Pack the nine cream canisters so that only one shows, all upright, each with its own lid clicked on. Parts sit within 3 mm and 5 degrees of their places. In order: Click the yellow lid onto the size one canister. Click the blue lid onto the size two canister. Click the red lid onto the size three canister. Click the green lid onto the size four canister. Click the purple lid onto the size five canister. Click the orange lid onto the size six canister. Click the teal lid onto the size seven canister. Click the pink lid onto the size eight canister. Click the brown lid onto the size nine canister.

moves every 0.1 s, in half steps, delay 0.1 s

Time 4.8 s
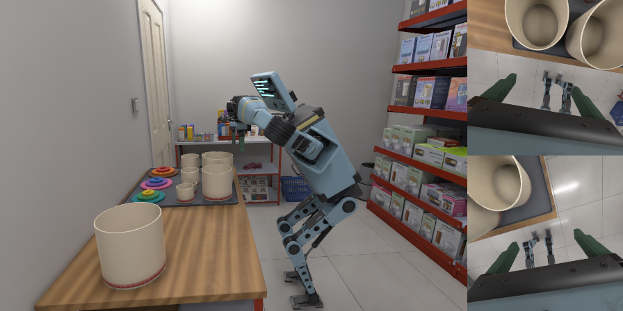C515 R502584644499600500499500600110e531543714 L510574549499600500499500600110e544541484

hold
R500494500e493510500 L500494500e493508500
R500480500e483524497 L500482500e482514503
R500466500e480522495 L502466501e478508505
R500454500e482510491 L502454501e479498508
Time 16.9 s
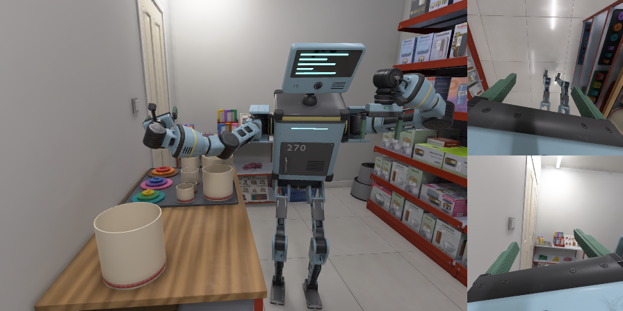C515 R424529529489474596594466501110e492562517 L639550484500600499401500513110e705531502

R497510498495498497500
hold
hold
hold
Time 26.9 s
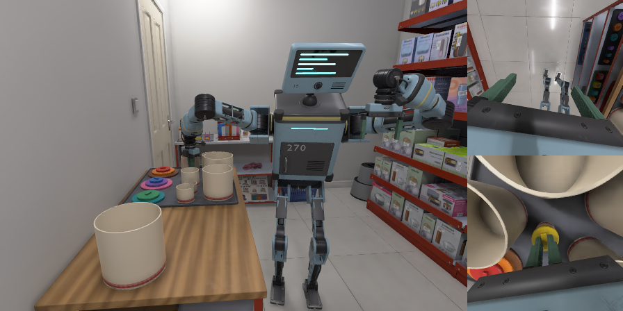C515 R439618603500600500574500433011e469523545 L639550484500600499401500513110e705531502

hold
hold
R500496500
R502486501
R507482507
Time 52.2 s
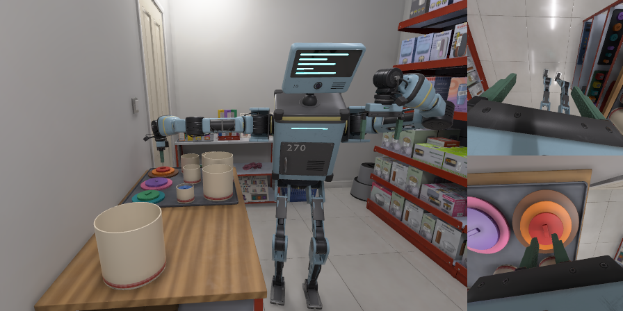C515 R393611620500600500475500597027e453549572 L639550484500600499401500513110e705531502

hold
R500500500500500500500
hold
hold
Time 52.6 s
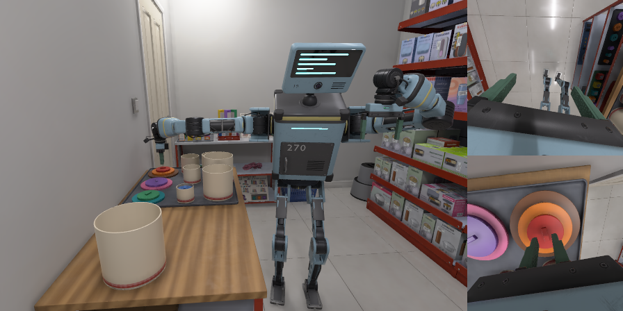C515 R392613620500600500480500598027e453549572 L639550484500600499401500513110e705531502

hold
hold
R502514501500496500500
R502530501500492500500
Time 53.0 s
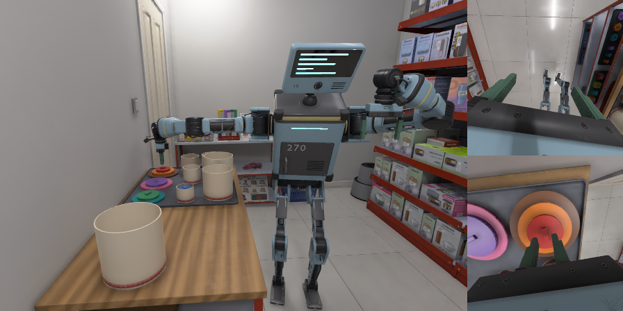C515 R392613620500600500480500598027e453549573 L639550484500600499401500513110e705531502

R502536501
R500534500
R500522500
hold
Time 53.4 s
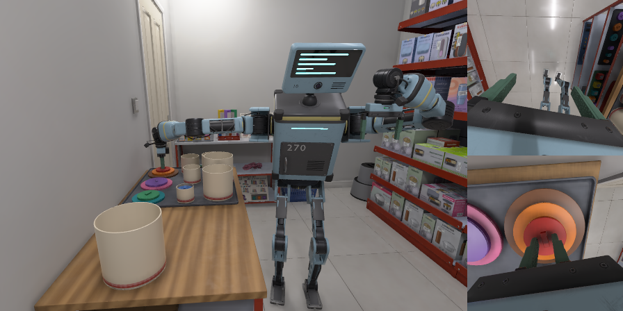C515 R393621620500600500476500597027e452551573 L639550484500600499401500513110e705531502

hold
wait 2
R500500500500500500473
hold
hold
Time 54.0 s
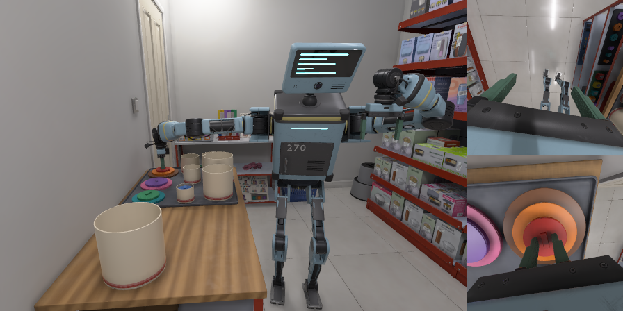C515 R393621620500600500476500597020e452551574 L639550484500600499401500513110e705531502

hold
hold
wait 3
R502478497500492500500
R505458489500484500500
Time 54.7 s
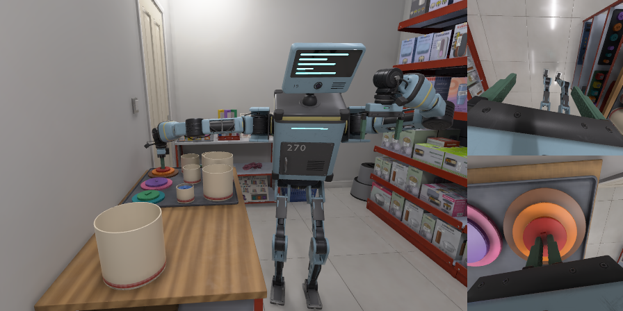C515 R393621620500600500476500597011e452551574 L639550484500600499401500513110e705531502

R519452462500476500500
R533456436501470498500
R541464415501466498500
R544474410499466497500
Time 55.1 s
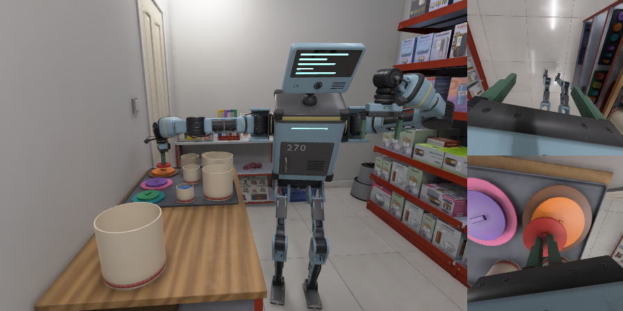C515 R396612613499600500460500592011e455548563 L639550484500600499401500513110e705531502

R545482408499466497500
R548488407498466499500
R548490407500466500500
R546488406501466498500
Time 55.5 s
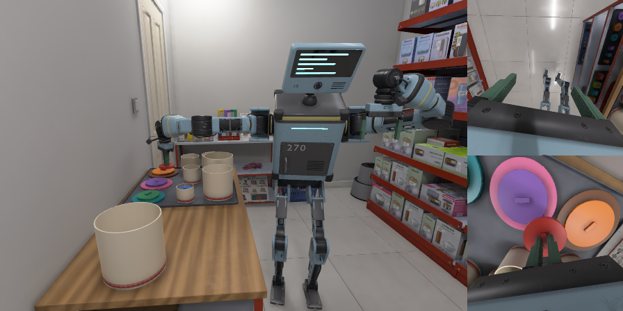C515 R406607593499600500438500578011e465544543 L639550484500600499401500513110e705531502

R546488406501466498500
R546488406499466497500
R546488406499468497500
R546488406501468498500
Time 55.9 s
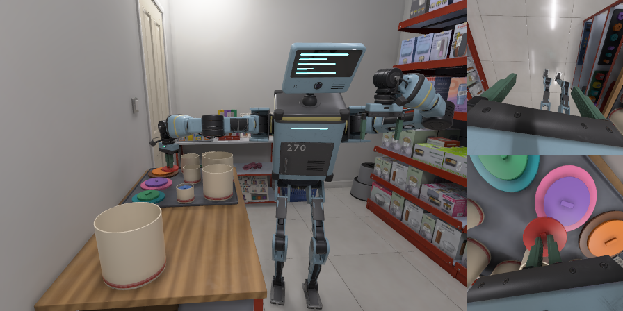C515 R418604570500600500418500557011e479542527 L639550484500600499401500513110e705531502

R545488408500466500500
R545488408498466499500
R548488407498466499500
R546488406501466498500
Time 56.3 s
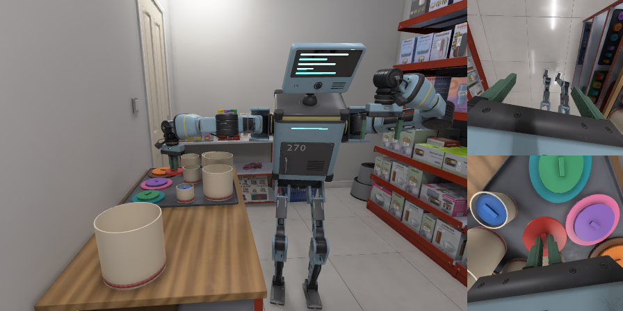C515 R428601549500600500406500535011e494540516 L639550484500600499401500513110e705531502

R545492408501466498500
R544498410500466500500
R540510421498466499500
R533520436498468499500
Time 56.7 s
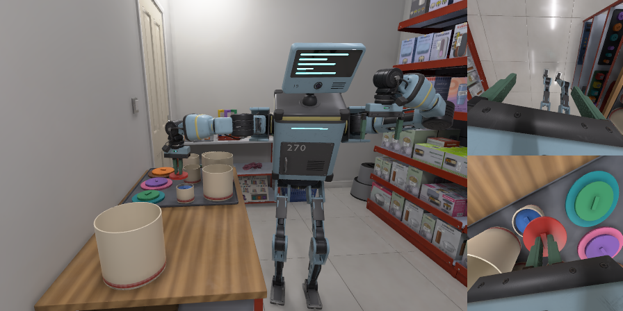C515 R436600532500600500401500513011e510539509 L639550484500600499401500513110e705531502

R520526460500474500500
R509528482500482500500
R500518496500490500500
hold
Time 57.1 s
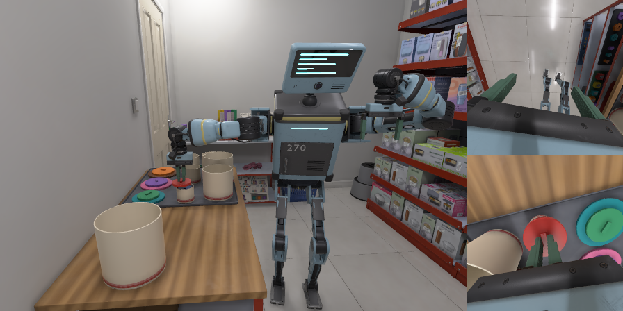C515 R441605522500600500400500492011e517542507 L639550484500600499401500513110e705531502

R500500500
hold
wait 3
R509504508
R517508515
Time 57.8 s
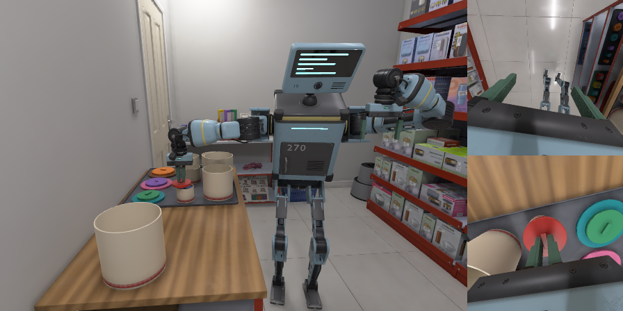C515 R441605522500600500400500492011e517542507 L639550484500600499401500513110e705531502

R516508512497500501500
R511508509
R506508506
R502508501
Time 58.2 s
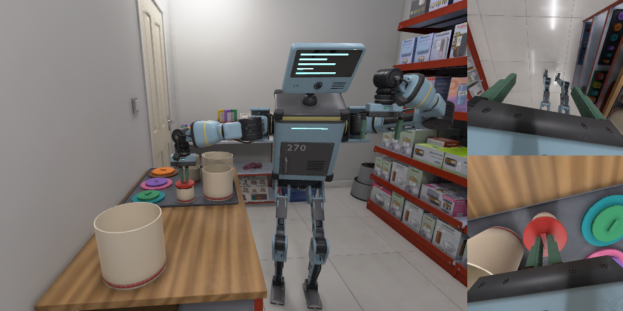C515 R444607525499600499400499492011e519543507 L639550484500600499401500513110e705531502

R500506500
R500506500
R500508500
R500508500
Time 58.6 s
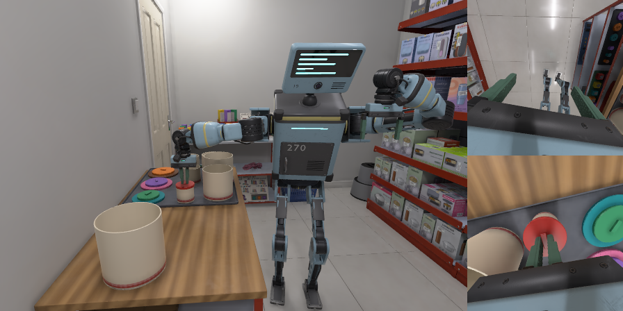C515 R444609525499600499400499492011e519544507 L639550484500600499401500513110e705531502

hold
R500502500
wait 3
R500508500
R500514500
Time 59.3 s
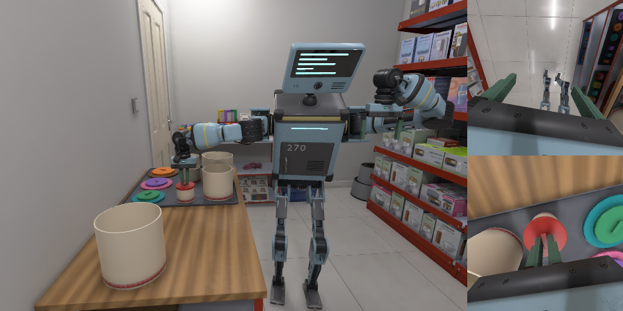C515 R444610525499600499400499492011e519544507 L639550484500600499401500513110e705531502

R500516500
R500516500503500499500
R500518500e494500501
Re497498501
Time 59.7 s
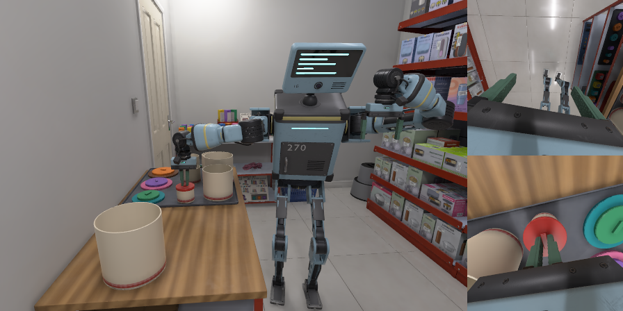C515 R444611525499600499400499492011e519545506 L640550484500600499401500513110e705531502

hold
hold
R499492502
R500466504
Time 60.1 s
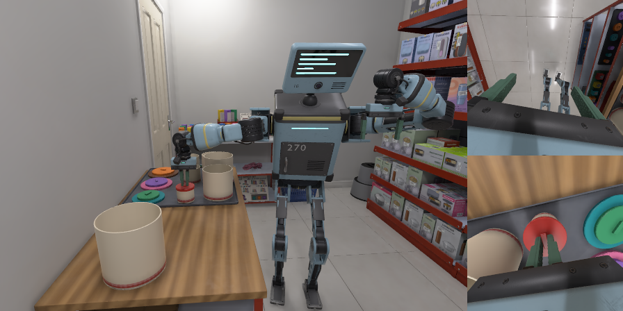C515 R444611525499600499400499492011e518544507 L640551484500600499401500513110e705531502

R498432518
R501412540
R498418567
R497436585
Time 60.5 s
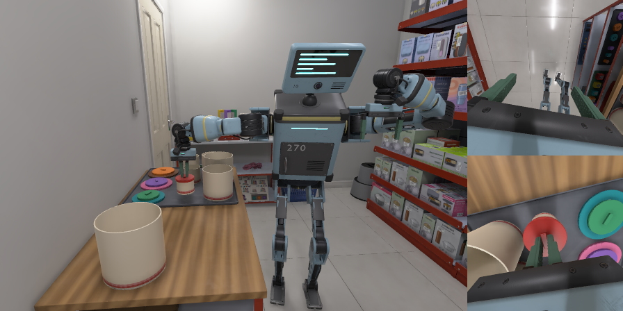C515 R444599529499600500400499491011e518537507 L639550483500600499401500513110e705531502

R495456598501500498500
R497466604
R497470607
R496472608e443466531
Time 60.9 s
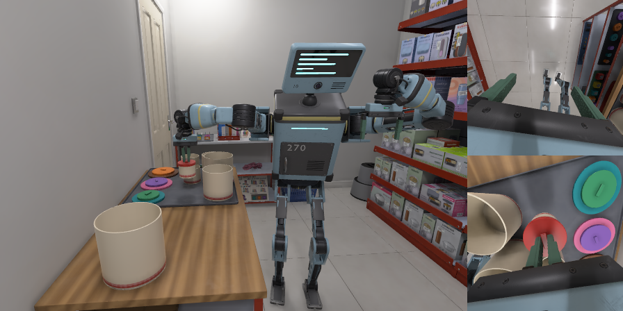C515 R444589547500600500400500491011e510530511 L639550484500600499401500513110e705531502

R495476607
R496480606
R497492597
R497504581
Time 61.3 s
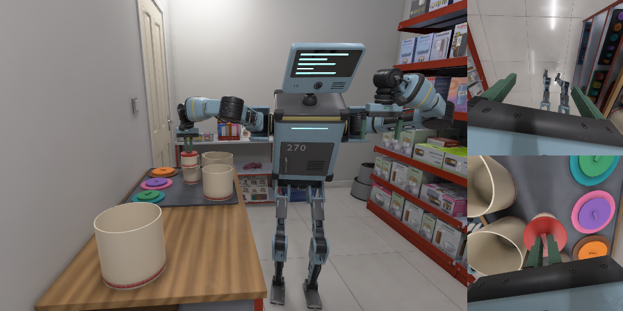C515 R443583573500600500400500491011e497523519 L639550484500600499401500513110e705531503

R499516556
R499522528
R499516509
R501506503
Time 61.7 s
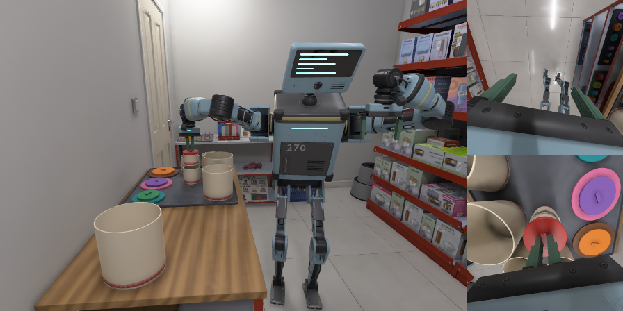C515 R442586586500600500400500491011e489523524 L639550484500600499401500513110e705531503

hold
hold
hold
R500506500498500499500
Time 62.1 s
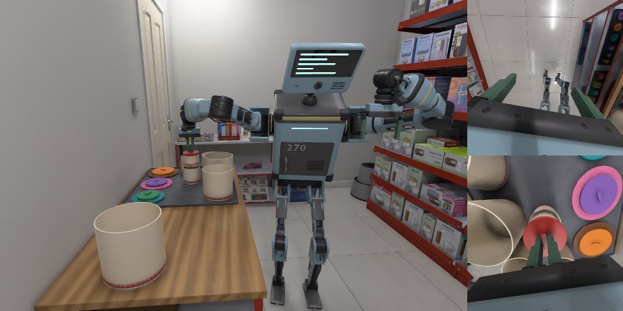C515 R442587586499600500400500491011e488523524 L639550484500600499401500513110e705531502

R499516502497500501500
R501534503497500501500
R502548501
R500554500
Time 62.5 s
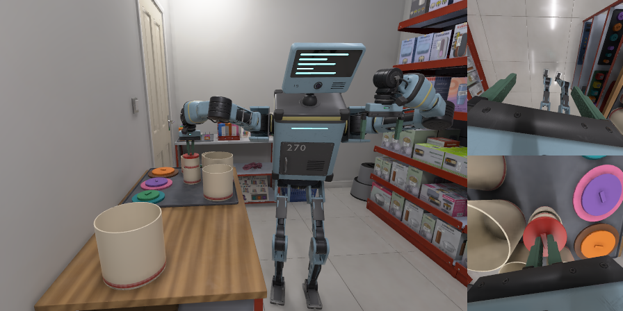C515 R442592587500600498400499491011e487524525 L639550484500600499401500513110e705531502

R500552500e488516504
R499542502e491510504
R500528500
R502514501
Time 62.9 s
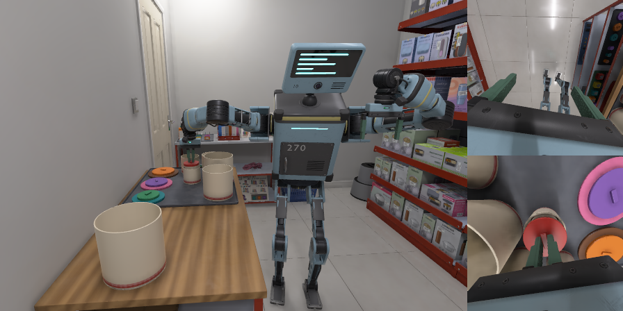C515 R442603587500600498400499492011e484528525 L639551484500600499401500513110e705531502

hold
R500498500
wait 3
R500500500
hold
hold
R500502500
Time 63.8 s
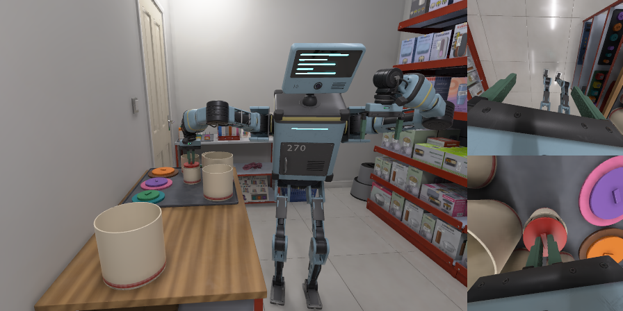C515 R442603587499600498400499491011e484528525 L639550484500600499401500513110e704531502

R498506499
R498518499
R500528500
R502530501
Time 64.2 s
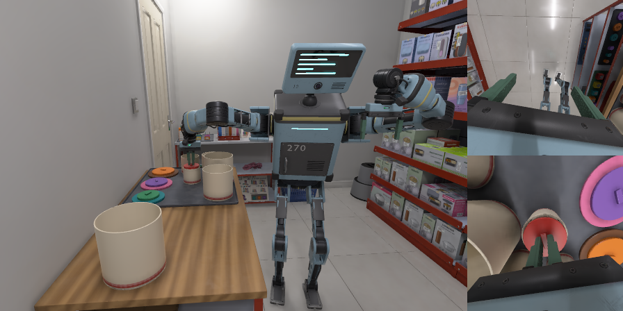C515 R442606586500600498400499491011e484529525 L639550484500600499401500513110e704531502

R500524500
R500512500
hold
hold
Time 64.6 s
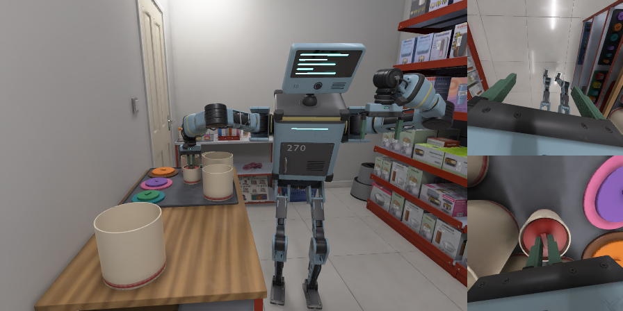C515 R442611586499600498400499491011e482532526 L639550484500600499401500513110e704531502

hold
hold
R500500500500500500516
hold
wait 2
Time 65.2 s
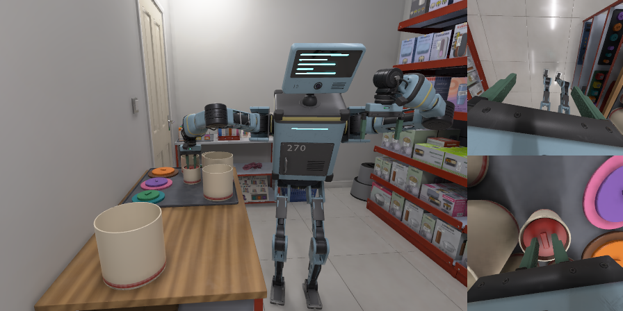C515 R442611586499600498400499491026e482532526 L639550484500600499401500513110e704531502

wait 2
R500478500
R498456496500502500500
R487448480500508500500
R470454460500516500500
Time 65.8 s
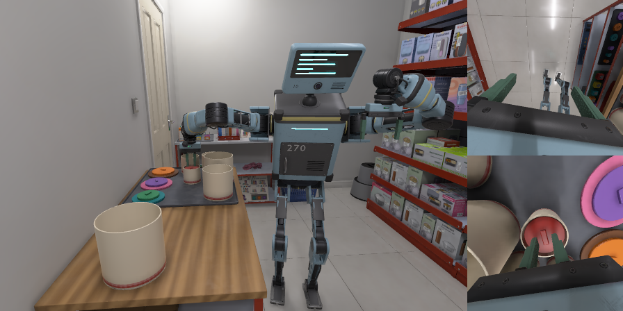C515 R442606586499600498400499492027e484530525 L639550484500600499401500513110e704531502

R454474438500520500500
R441494421500522500500
R435508415500522500500
R435512415500520500500
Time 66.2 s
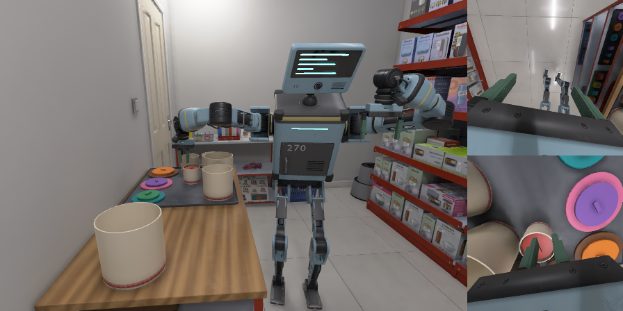C515 R435599576499600499400499504027e488530522 L639550484500600499401500513110e704531502

R435516415500520500500
R435516415500522500500
R435518415499522502500
R435518415499520502500
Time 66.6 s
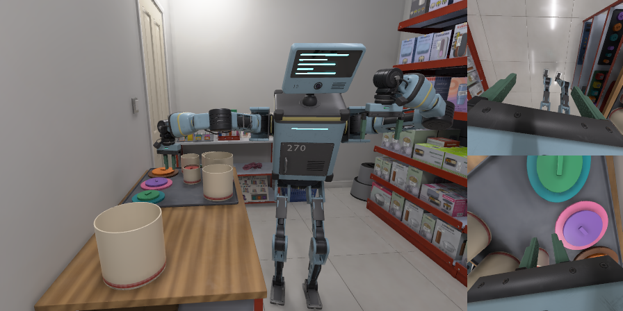C515 R419602555500600500402500522027e487536521 L639550484500600499401500513110e704531502

R436522418499520502500
R436528421499522502500
R446536431499522502500
R457540448499520502500
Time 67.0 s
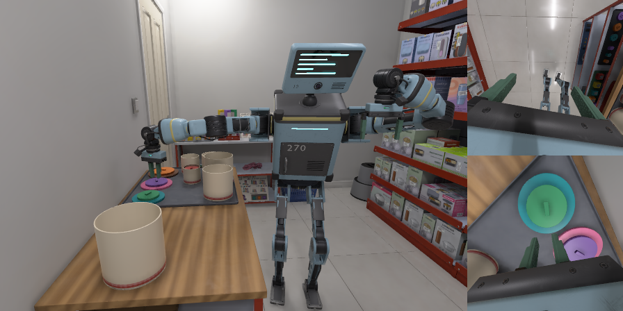C515 R407606539500600500406500535027e480544525 L639550484500600499401500513110e705531502

R474540470499516502500
R489534488499512502500
R495520497
hold
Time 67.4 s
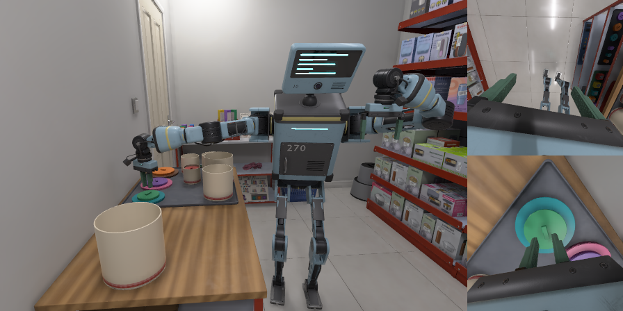C515 R399615529500600501412500548027e476550529 L639550484500600499401500513110e705531502

hold
R502500501500502500500
R500500500
hold
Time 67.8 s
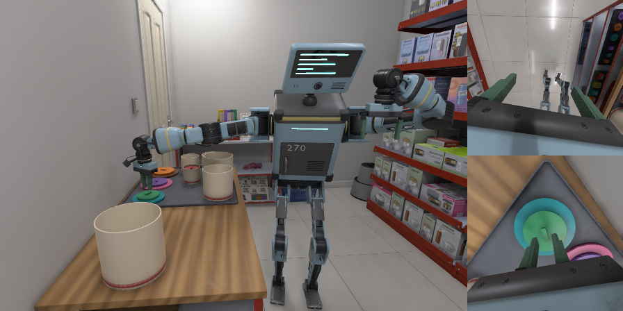C515 R399616529500600500413500549027e475551529 L639550484500600499401500513110e704531502

hold
hold
R502514501500494500500
R501526503500488500500
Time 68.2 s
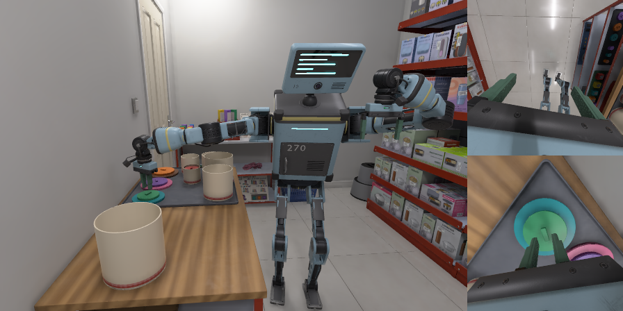C515 R399616529500600500413500549027e475551530 L639550484500600499401500513110e704531502

R499534502
R500534500
R500522500
hold
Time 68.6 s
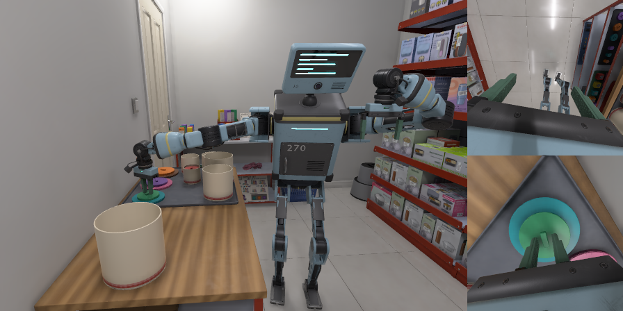C515 R399623530500600500411500545027e475554530 L639550484500600499401500513110e704531502

hold
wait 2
R500500500500498500473
hold
hold
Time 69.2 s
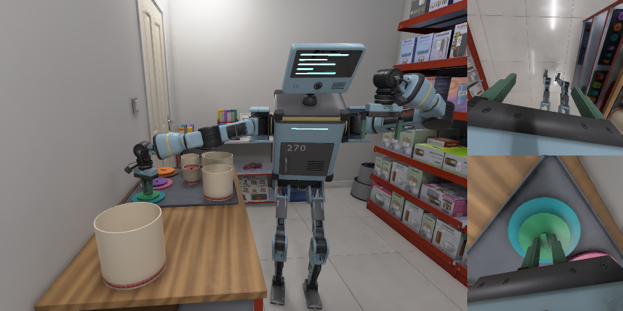C515 R399623530500600500410500544014e475555530 L639550484500600499401500513110e704531502

hold
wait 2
R503480502500496500500
R507458507500492500500
R523444528500488500500
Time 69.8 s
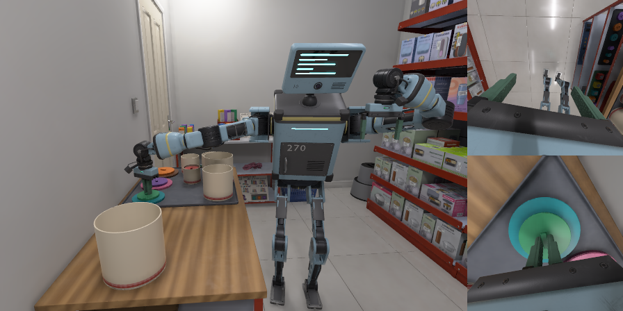C515 R399622530500600500410500543011e475554530 L639550484500600499401500513110e704531502

R540442553501484498500e530446474
R552450568501482498500e536446473
R557458575501482498500e534460476
R561466580501482498500e530464481
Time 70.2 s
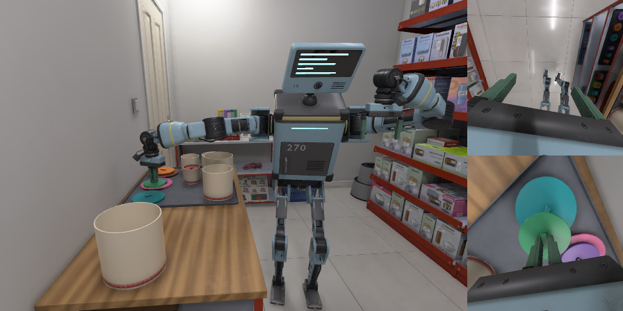C515 R406610540500600500405500533011e481543524 L639550484500600499401500513110e705531502

R561468580501482498500e523462489
R563472581501482498500e519468493
R562470583501482498500
R561470580501482498500
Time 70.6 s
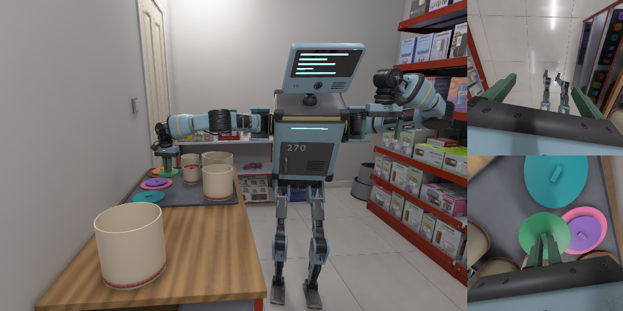C515 R420603557500600500402500520011e487536521 L639550484500600499401500513110e705531502

R561472580501482498500
R562478583501482498500
R560486582501482498500
R553504570501482498500
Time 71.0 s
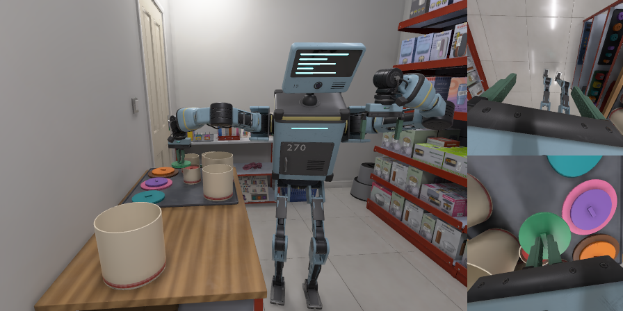C515 R433598574500600499400500506011e488529522 L639550484500600499401500513110e705531503

R542522554501484498500
R523532531501486498500
R508530514502490501500
R502518504
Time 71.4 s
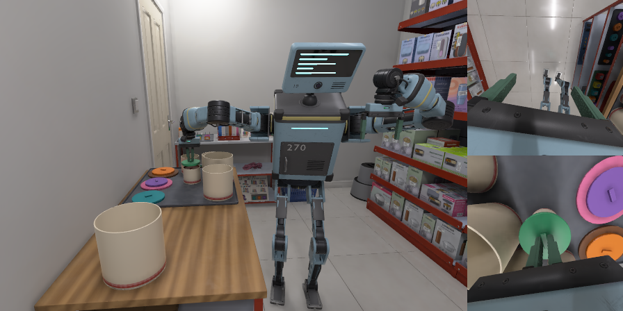C515 R442601586500600500400500494011e485528525 L639550484500600499401500513110e705531503

hold
hold
hold
hold
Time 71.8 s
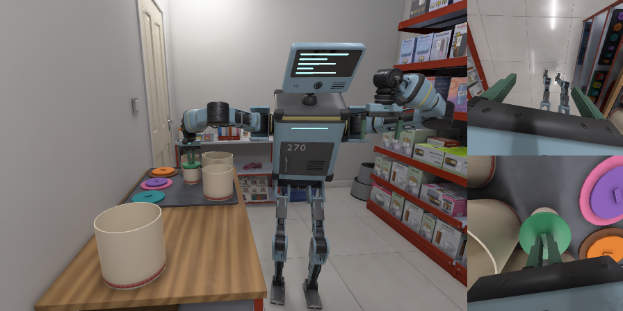C515 R442603586500600500400500492011e485529525 L639550484500600499401500513110e705531503

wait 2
R500504500
R500508500
R500510500
R500508500
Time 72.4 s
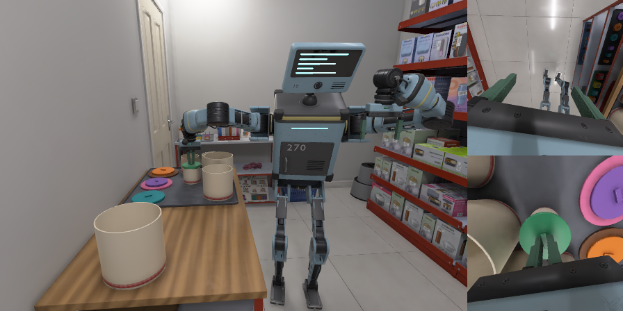C515 R442604586500600500400500492011e484530525 L639550484500600499401500513110e705531503

R500508500
R500508500
hold
hold
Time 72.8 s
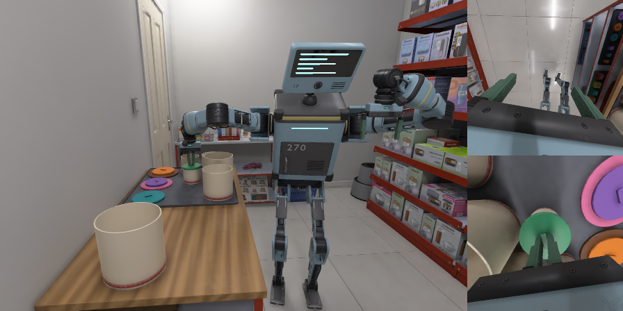C515 R442606586500600500400500492011e484530525 L639550484500600499401500513110e705531503

hold
R500506500
R500514500
R500516500
R500516500
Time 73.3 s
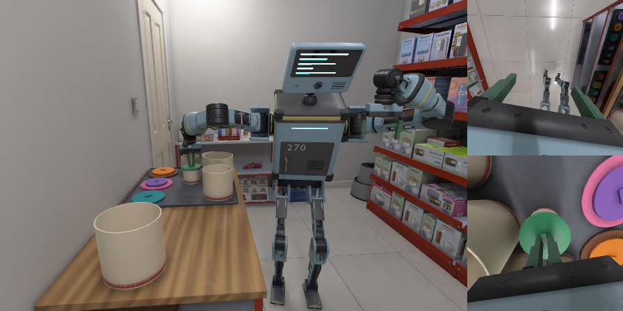C515 R442607586499600500400499492011e484531525 L639550484500600499401500513110e705531503

hold
hold
R500494500
R500470500e505482503
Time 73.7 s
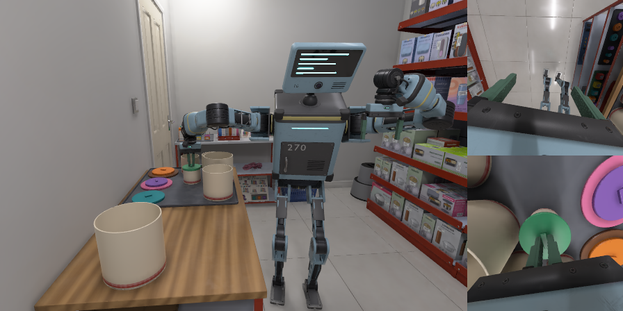C515 R442607586499600500400499492011e484531525 L640551484500600499401500513110e705531503

R499434502
R501410506
R497404520
R491408537
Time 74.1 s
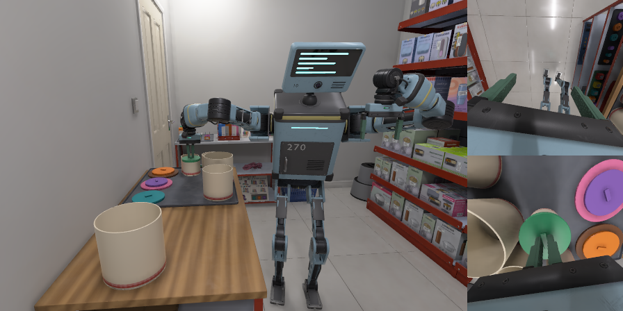C515 R442593587500600500400500492011e486526525 L639550484500600499401500513110e705531503

R485422559
R483436577
R481452587
R480464593
